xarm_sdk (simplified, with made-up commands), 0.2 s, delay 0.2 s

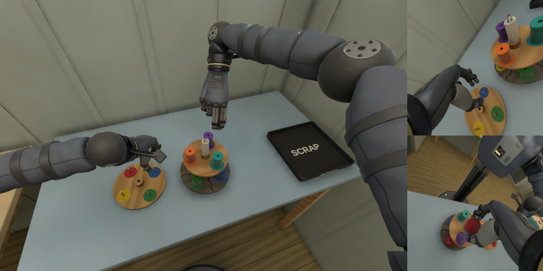R 532 -47 255, 0 0 -100, -99 15 0, 38, tips 17 19 124, 23 72 125, 5 71 125, -10 43 56, -22 42 51. L 455 164 142, 0 0 -100, -98 17 0, 38, tips 15 -20 124, 24 -73 125, 6 -73 125, -10 -40 66, -22 -39 60. Base. Head 0 48. Camera 129 0 630, 67 0 -74, 0 -100 0
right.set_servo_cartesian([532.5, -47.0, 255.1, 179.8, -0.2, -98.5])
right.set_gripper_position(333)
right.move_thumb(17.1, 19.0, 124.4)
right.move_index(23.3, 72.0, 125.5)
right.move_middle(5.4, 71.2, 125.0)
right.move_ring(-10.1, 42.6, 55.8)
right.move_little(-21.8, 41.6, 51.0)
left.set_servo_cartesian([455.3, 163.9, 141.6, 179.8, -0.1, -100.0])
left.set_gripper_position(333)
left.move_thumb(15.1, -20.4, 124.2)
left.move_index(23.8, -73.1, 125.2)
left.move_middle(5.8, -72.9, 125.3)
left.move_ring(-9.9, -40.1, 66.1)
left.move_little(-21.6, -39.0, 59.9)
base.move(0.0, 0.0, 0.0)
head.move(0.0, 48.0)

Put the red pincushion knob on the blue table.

right.set_servo_cartesian([553.0, -69.4, 228.6, 179.6, 0.0, -115.8])
right.set_gripper_position(205)
right.move_thumb(18.1, 42.0, 118.4)
right.move_index(21.8, 58.8, 122.5)
right.move_middle(5.9, 61.1, 122.1)
right.move_ring(-10.6, 42.1, 56.2)
right.move_little(-21.1, 40.8, 52.0)
left.set_servo_cartesian([468.2, 110.8, 178.3, 179.8, -0.1, -100.0])
left.set_gripper_position(332)
left.move_thumb(15.2, -20.2, 124.3)
left.move_index(23.8, -72.9, 125.3)
left.move_middle(5.8, -73.1, 125.3)
left.move_ring(-10.0, -40.2, 66.0)
left.move_little(-20.6, -38.6, 59.7)
